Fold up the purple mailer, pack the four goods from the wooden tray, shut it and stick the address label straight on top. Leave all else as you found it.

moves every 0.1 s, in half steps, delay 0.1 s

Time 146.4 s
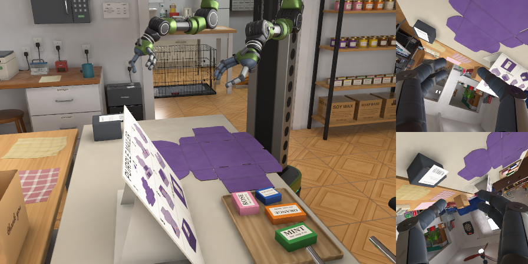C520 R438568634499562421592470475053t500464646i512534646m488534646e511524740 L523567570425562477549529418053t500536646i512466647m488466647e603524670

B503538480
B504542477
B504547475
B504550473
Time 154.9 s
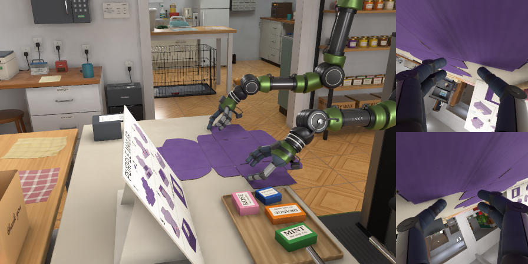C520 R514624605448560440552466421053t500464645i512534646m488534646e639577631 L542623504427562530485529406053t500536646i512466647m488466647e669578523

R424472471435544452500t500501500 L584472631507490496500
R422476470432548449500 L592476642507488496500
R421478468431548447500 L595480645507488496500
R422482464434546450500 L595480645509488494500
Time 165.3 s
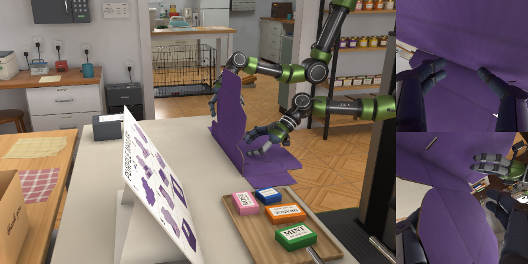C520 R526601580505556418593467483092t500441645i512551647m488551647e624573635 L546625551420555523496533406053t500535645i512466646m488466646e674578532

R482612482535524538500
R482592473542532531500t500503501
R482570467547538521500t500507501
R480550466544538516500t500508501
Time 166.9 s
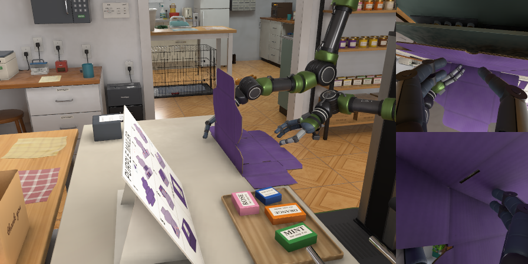C520 R518625574470579446589501454097t500443646i512557646m488556647e629574630 L581624569414550506499510400053t500536646i512466646m488466646e686577521

Rt500499500i500497503 L504586510493500504500
L469572497497500500500
L445534487501500496500
L438488485503502492500
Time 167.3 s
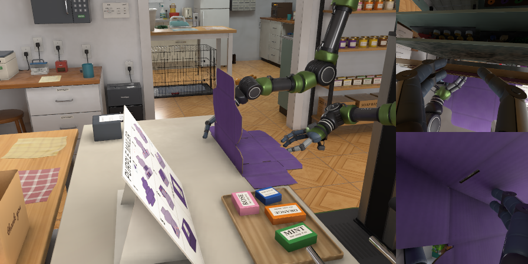C520 R518625574471579445589501454097t500442646i512557647m488556647e629574630 L586636572411546502500503400053t500536646i512466646m488466646e682577524

L449442491504504484500
L459412501506506480500
L455400511511508475500
L438402514516512468500
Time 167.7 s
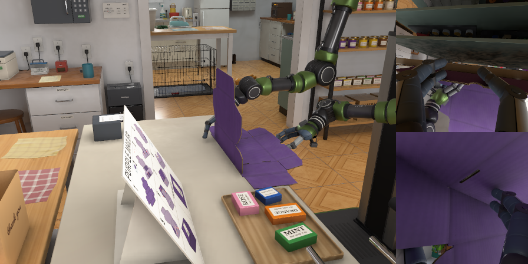C520 R518625574471579445589501454098t500442646i512557647m488556647e629574629 L577631571415553504498505400053t500536646i512466646m488466646e682577526

Ri500497502 L417416507520516461500
L401436494521520456500m500497501
L395466482520520458500
L403488478514518466500m500499500
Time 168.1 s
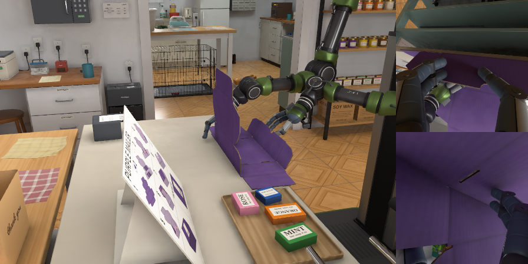C520 R518625574471578445589501454097t500442645i512556647m488556647e629574629 L567618572429569516493515401054t500537646i512466646m488466646e678578531

L431500484509512477500t500499500
L462502490
hold
Ri500497501
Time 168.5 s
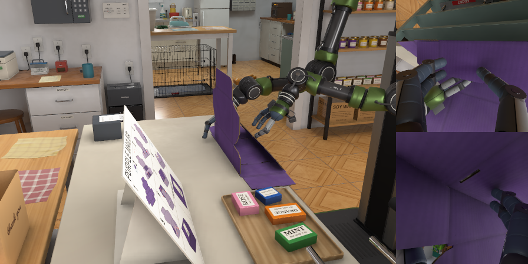C520 R518625574471578445589501454098t500442645i512557647m488556647e629574629 L555616570442577525489523403051t500534645i512466646m488465647e667577536

L496504499t500502500
Lt500503500
L524492490497502508500
Ri500497502 L565476478493506518500t500504501
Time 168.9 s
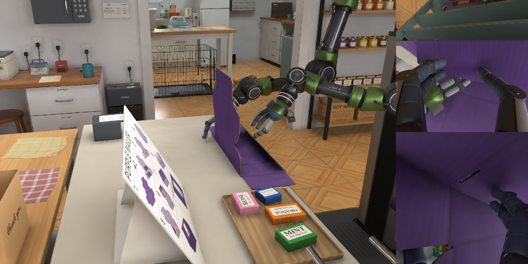C520 R518626574470578445588501453098t500442645i512557646m488556647e629574629 L555616570442577526488523403051t500533645i512466646m488465647e667577536

L599462450490514518500t500504501
L614450421489522514500t500504501
L607446397490528507500
Rt500501500i500496503 L591446385489532503500
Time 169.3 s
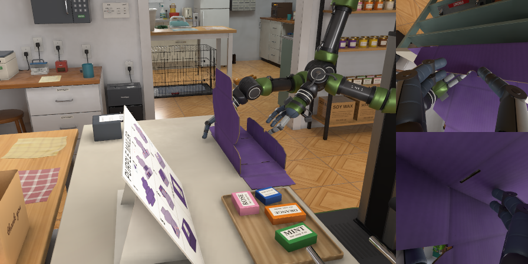C520 R518626574470578445588501453098t500442645i512557646m488556647e629574629 L570610561438573527479517404054t500537646i512466646m488465647e682577529

L554456376486538497500
L514468369484542493500t500499499
L468482360483546491500t500498499
L432492351482550490500
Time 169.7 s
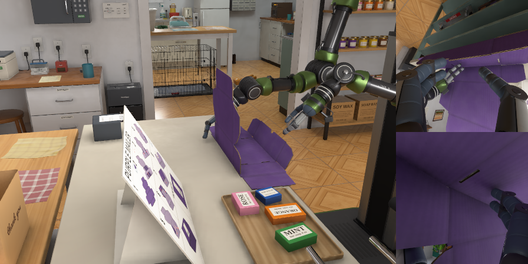C520 R518625574470578445589501454097t500442645i512556647m488556647e629574629 L578603541446577534458511410055t500537646i512466646m488465647e699575528

L406504354479550490500t500499500
L393516361482548490500
Ri500497502 L385532380483542491500
L378548402486536491500
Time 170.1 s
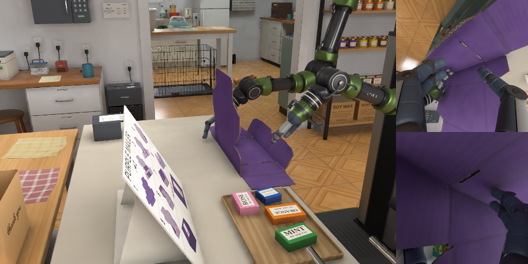C520 R518625574471578445589501454097t500442645i512557647m488556647e629574629 L564604519461583540435506424053t500536645i512466646m488465647e680578532

L373558423489528494500
L373564440492522494500
L388558470494516497500
Rt500499500 L407546502
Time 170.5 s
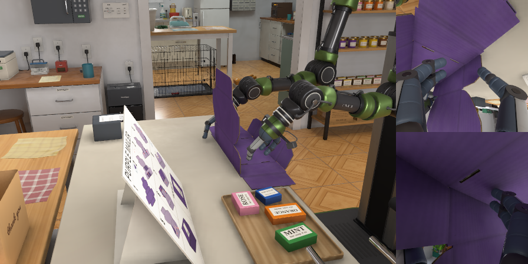C520 R518625574471578445589501454097t500442645i512557647m488556647e629574629 L543613506471587541424505435053t500536645i512466646m488465647e656575524

L447530535
L490518558497500500500
L535508564499496501500
Rt500501500 L566504564500490500500
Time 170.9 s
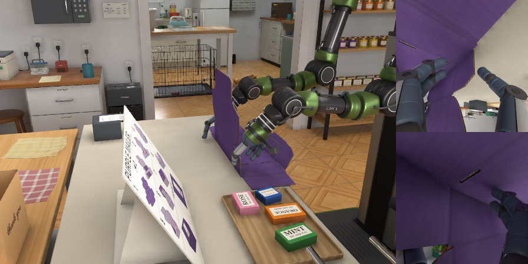C520 R518625574471578445589501454098t500441645i512557647m488556647e629574629 L536618511473587541422505437053t500536645i512466646m488465647e646572522

Ri500496501 L575502570501484501500
L565502582504476501500
Rt500501501 L542500596504470501500t500498500
L514500605507466501500
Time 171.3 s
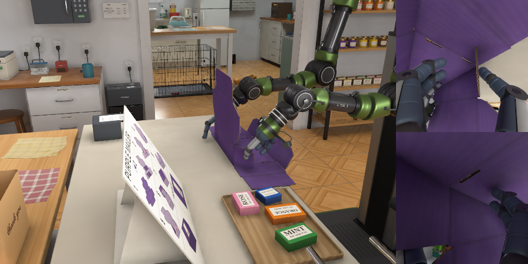C520 R518626574471578445589501454098t500442645i512557646m488556647e629574629 L546618523468587538429505430055t500537645i512466646m488465647e660576528

L484500603507460501500
Ri500496503 L457500596507458504500t500497500
L437500579507460504500
L428500558506464503500
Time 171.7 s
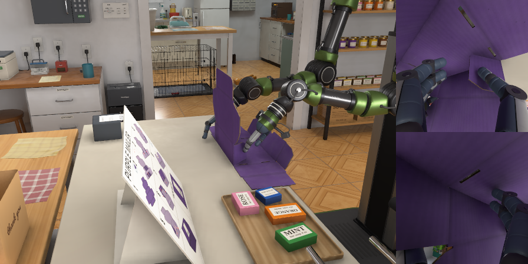C520 R518626574470578445588501453098t500442646i512557646m488556647e629574629 L544618539459585533446506416053t500536646i512466646m488465647e663577532

L439500535504474501500
L462500515
Rt500500499
hold
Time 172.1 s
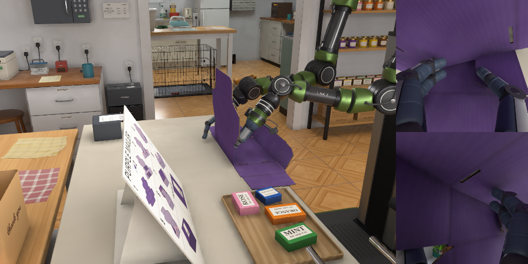C520 R518626574471578445589501454098t500442646i512558646m488556647e629574629 L535618545454584528458508409052t500534646i512466646m488465647e654575534

L499500499t500501500
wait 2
Lt500502500
L497502497
Ri500495503
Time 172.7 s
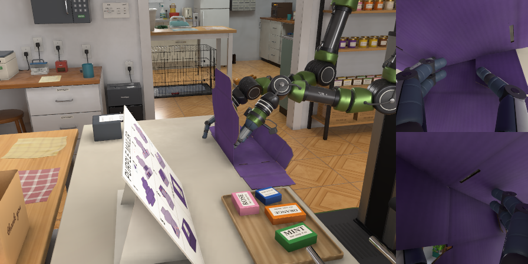C520 R518625574471578445589501454098t500442645i512557646m488556647e629574629 L535618545454584528459508409052t500534645i512466646m488465647e653575535

Lt500502500
Rt500501501 L497504497t500503500
Ri500495502
hold
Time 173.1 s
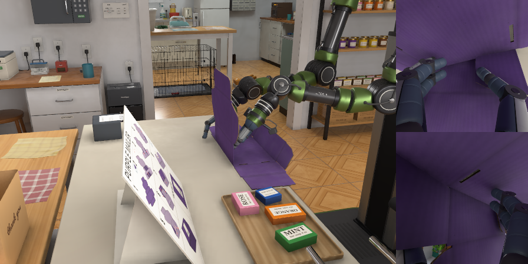C520 R518625574471578445589501454098t500442645i512557647m488556647e629574629 L534618545454584528458508409052t500534645i512466646m488465647e653575535

Lt500503500
Lt500504501
L510496493500504500500
L547482479499514501500
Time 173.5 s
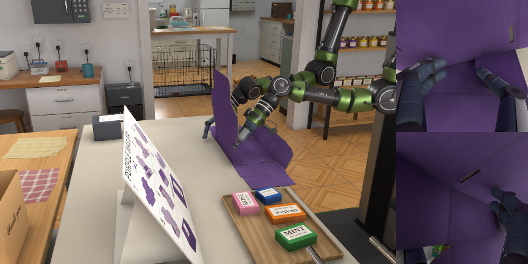C520 R518625574471578445589501454097t500442646i512557647m488556647e629574629 L534618545454584528458508409052t500535645i512466646m488465647e653575535

L585466461497526503500
L616448441497534506500
L635438432499538507500t500499500
L650444433500536508500
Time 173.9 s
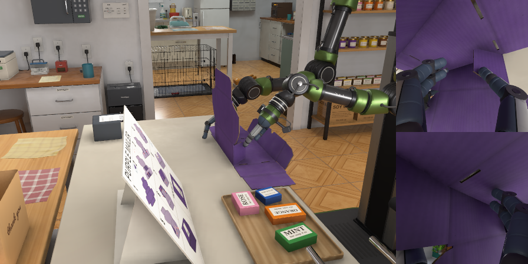C520 R518626574471578445589501454097t500442646i512557646m488556647e629574629 L548612539456584533446506416055t500538646i512466646m488465647e664577532

L662458442500534508500t500498499
L669476452501528507500
Rt500500499 L661498464501522507500
L637532480501514504500
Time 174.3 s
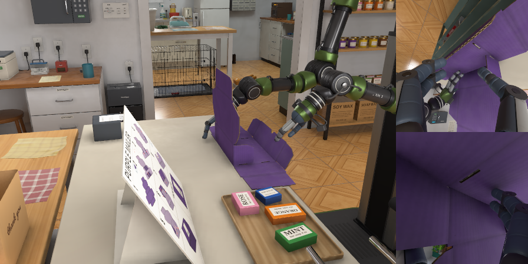C520 R518625574471578445589501454097t500442646i512557646m488556647e629574629 L575605529459582541432503427053t500536645i512466646m488465647e689577533

L599560492
L542580497
L489582500
Rt500500501 L442564495
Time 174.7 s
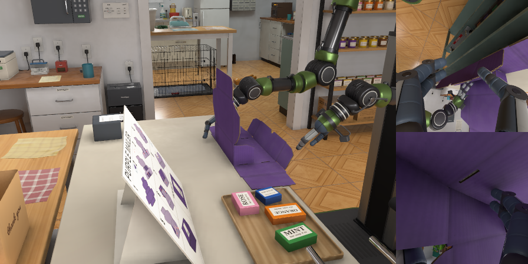C520 R518625574470578445589501453097t500442645i512556647m488556647e629574629 L589614528460581543428502430053t500536645i512466646m488465647e706572540

Ri500496502 L412538494
L397518501
L394506518t500499500i500501500m500501500
Rt500501500i500496502 L402502543t500495500i500504500m500504500
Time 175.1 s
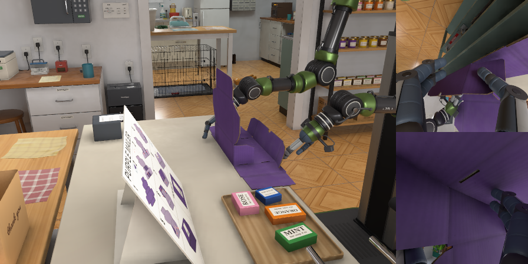C520 R518625574471578445589501454098t500441646i512556646m488556647e629574629 L576621528460581544428502430053t500535645i512466646m488465647e696575537

L418500567t500492499i500507499m500507499
L440502582t500488498i500510498m500511498
Rt500501500 L461502580t500492499i500507499m500507499
Ri500496502 L483500559i500505499m500506499
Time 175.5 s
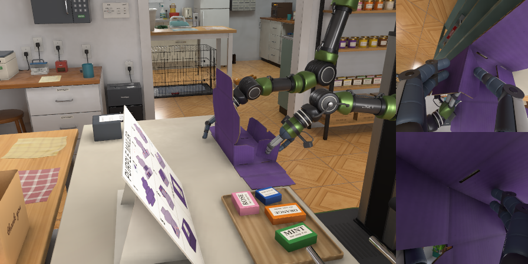C520 R518625574471578445589501454097t500442645i512557646m488556647e629574629 L564621538460581543428502430038t500527644i512473645m488471646e685577532

L497500534t500495500i500505500m500507500
L506500511t500494499i500505500m500508499
L510500501t500494499i500505500m500508499
Lt500495499i500504500
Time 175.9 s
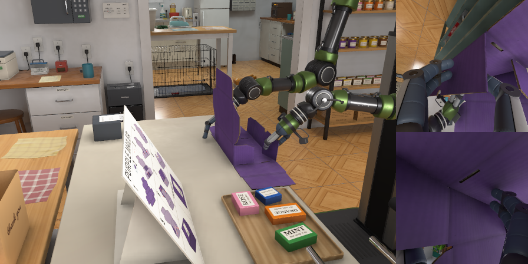C520 R518625574471578445589501454097t500442645i512557646m488556647e629574629 L563621544460581543428502430027t500522644i512479645m488477646e684577531

Ri500497502 L503498497t500495499i500504499m500507499
Lt500495498i500504499m500507498
L499484496503494497500t500497499i500502499m500504499
L493448493507480493500t500501500i500499500m500501499
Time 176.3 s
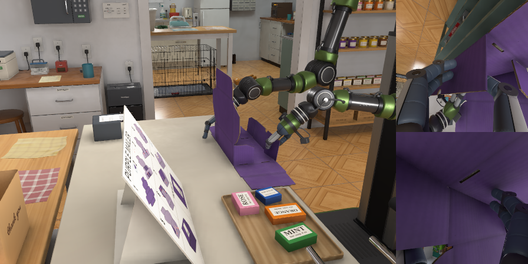C520 R518625574471578445589501453097t500442645i512557646m488556647e629574629 L564621544460581543428502430020t500517643i512483644m488478646e685577532

L490416487517460486500t500503501i500497501m500499500
Rt500500501 L493408479530434479500t500504501i500496501m500498500
L502420470541412473500t500501501i500498501m500501500
L512446463553396471500t500502500i500497500m500499500
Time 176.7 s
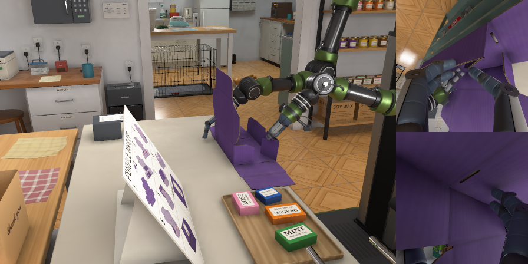C520 R518625574471578445589501454097t500442646i512557646m488556647e629574629 L563608541456579542448516416025t500521644i512480645m488476646e682578531

L517466461558388471500t500506500i500493500m500495500
L521480456562384469500t500508501i500492501
Rt500500499 L523490452564384471500t500508501i500492501m500495500
L523502444567384474500t500506501i500494501m500496501
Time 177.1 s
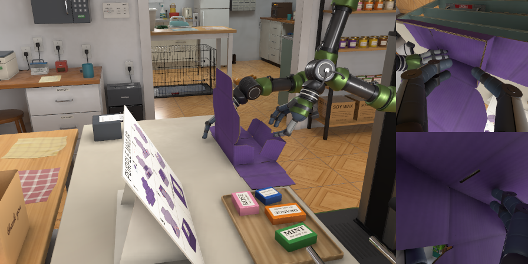C520 R518625574471578445589501454098t500442646i512557646m488556647e629574629 L566602535444574536509549413036t500526644i512474646m488473646e678578532

L522512436571386478500t500505501i500495501m500496501
Ri500496503 L519524428574388483500
L519534422575388488500t500503500i500497500m500497500
L519540420576390492500t500502500
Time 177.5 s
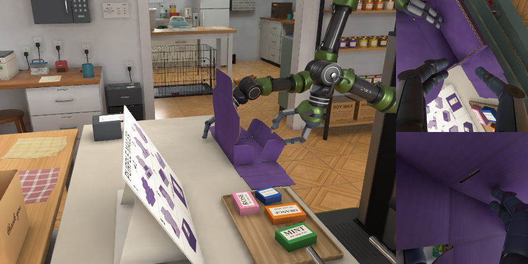C520 R518625574471578445589501454098t500442645i512557646m488556647e629574629 L569604525431568525558572462046t500532645i512469647m488469647e678578532

Rt500501500 L519546420576390495500t500502500
L520558418578390499500i500499500
L522570420579390503500
Ri500497502 L526586421581392508500
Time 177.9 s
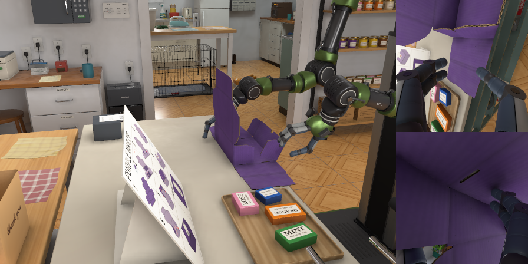C520 R518625574471578445589501454097t500442645i512557647m488556647e629574629 L572612511423563507561571534050t500534645i512467646m488467646e682578533

L527596425579396512500
Rt500500501 L520606432572404516500
L512600444561420516500
L506570463538448510500
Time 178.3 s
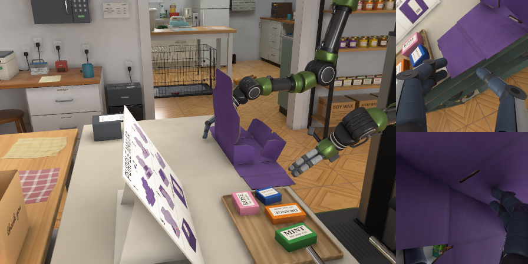C520 R518625574471578445589501454097t500442645i512557647m488556647e629574629 L575627499420559488521546586050t500534645i512467646m488467646e687577538

Ri500497501
L500514492
L499506496501498501500
Rt500501500 L499502499
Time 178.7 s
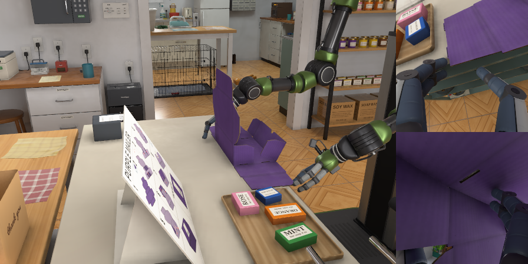C520 R518626574471578445589501454098t500442646i512557646m488556647e629574629 L576633495421558482505536593050t500534645i512467646m488467646e687577539

hold
L497500500t500501500i500499500m500499500
L482494487507496504500
L461486471520488509500
L459464464542478514500
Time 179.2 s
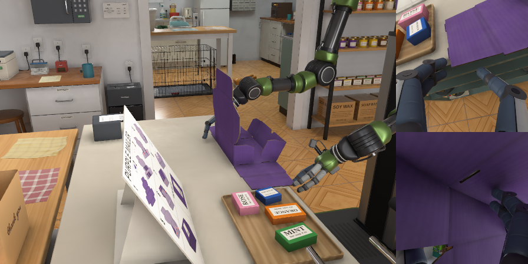C520 R518626574470578445589501453097t500442646i512557646m488556647e629574629 L575633494420557482503534594051t500535645i512467646m488467646e686577539

Ri500497503 L475440472566468516500t500502500i500498500m500498500
L489418491582466515500t500504500i500496500m500496500
Rt500500499 L491406517592466510500t500502500i500498500m500497500
L488410545592470505500t500505500i500495500m500495500
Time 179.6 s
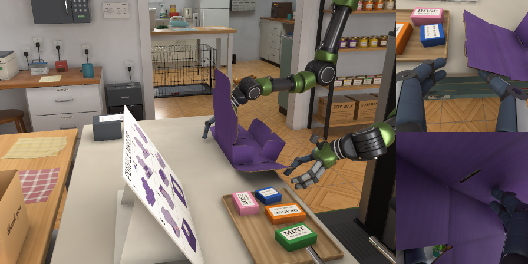C520 R518625573470578445588501453097t500442646i512557647m488556647e629574629 L571623491418556489485498599056t500537645i512465646m488465646e682577536

Ri500497502 L485422571591476501500i500498500m500498500
L484440589585478495500t500508500i500495500m500495500
L484454597581480491500t500505500i500498500m500498500
L487468595581480479500t500508500i500495500m500495500
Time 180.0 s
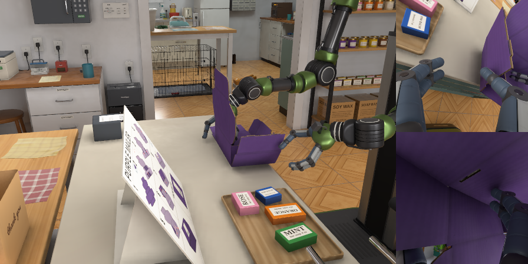C520 R518625573470578445588501453097t500442645i512556647m488556647e629574629 L569611503419558505471452582064t500542645i512461646m488461646e685577538

Rt500500501i500498501 L494482588584482468500i500497500m500497500
L500492576588482458500t500508500i500495500m500495500
L502498571589484454500i500497500m500497500
L502500565582482455500t500508500i500495500m500495500
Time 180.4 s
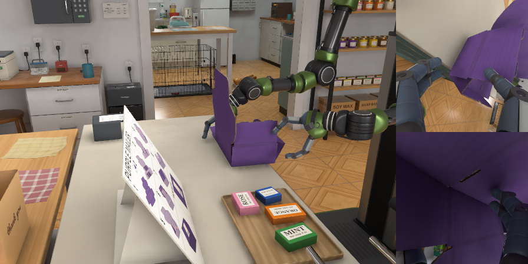C520 R518625573470578445588501453098t500441645i512557647m488556647e629574629 L568608517429565527452427548074t500548645i512457646m488457646e689577539

L501502564572480459500i500496500
Rt500501500 L493506558548476472500t500504500
L486510551518474487500i500502500m500502500
Rt500502500 L479510538499488499500t500496500i500504500m500504500
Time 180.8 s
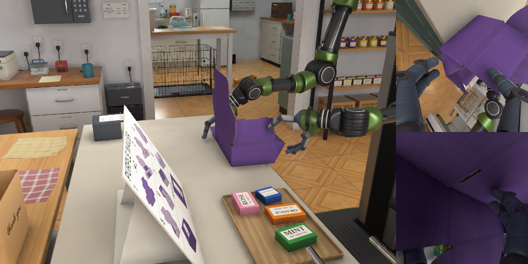C520 R518625573470578445588501453098t500442645i512557646m488556647e629574629 L568608528438566543433427514084t500554645i512453646m488453646e691576539

L479512524490510501500t500493500i500505500m500505500
L474512511487528499500t500488500i500505500m500505500
L475512506484536493500t500487500i500507500m500501500
L476514504476532476500t500487500
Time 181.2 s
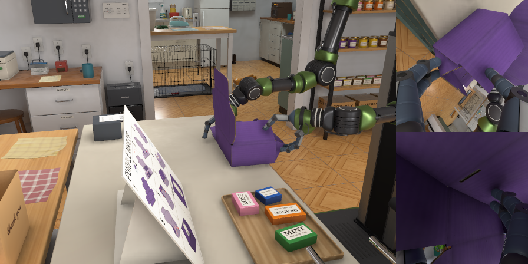C520 R518625573470578445588501453097t500443645i512557646m488556647e629574629 L565609532440567543433428520073t500547645i512458646m488457646e690577537

L479514504466524460500t500488500i500506500
L479514507459514447500t500488500i500511500
Rt500500501 L479514507456508445500t500498500i500501500m500502500
L477512511464510452500t500491499i500507499m500510500
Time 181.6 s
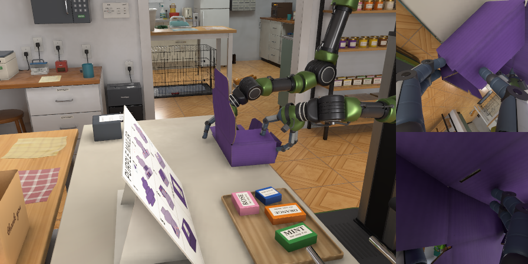C520 R518625573470578445588501453097t500443645i512557646m488556647e629574629 L562612533462585537425448541059t500537645i512466647m488457646e679578532

L474512514472514463500t500496500i500503499m500507500
Ri500499502 L479510513480516472500t500498500i500502500m500504500
L491510508482512476500t500503501i500501500
L500510503476508476500t500514502i500492500m500493500
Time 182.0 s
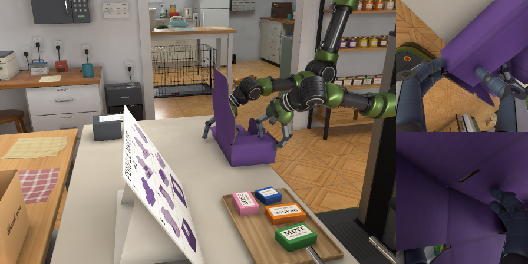C520 R518625573470578445588501453097t500442646i512556647m488556647e629574629 L560611534480595525420470553051t500531643i512464647m488463646e668577529

L504508499469508477500t500510502i500496500m500499500
Rt500501499i500500501 L496506496459520484500t500515502i500491500m500493500
L483504494449536494500t500508501i500499500m500501500
Rm500499500 L472504494446548511500t500515501i500492500m500492500
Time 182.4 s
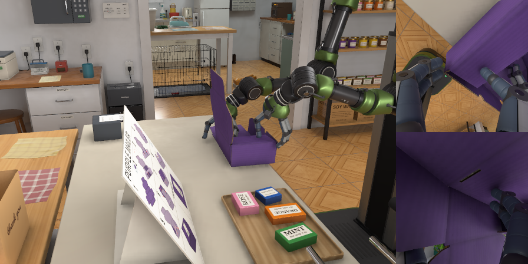C520 R518625573470578445588501453097t500442646i512557647m488556647e629574629 L560610533490599508423487562067t500542645i512459647m488458647e663577529

Rt500503501i500497501m500496501 L465506496448556527500t500509501i500499500m500499500
L462512496459558541500t500511501i500496500m500496500
Rt500501501i500498501m500498500 L460518497471558551500t500504500i500501500m500502500
Rt500499500 L462526498487554555500t500497500i500503500m500503500
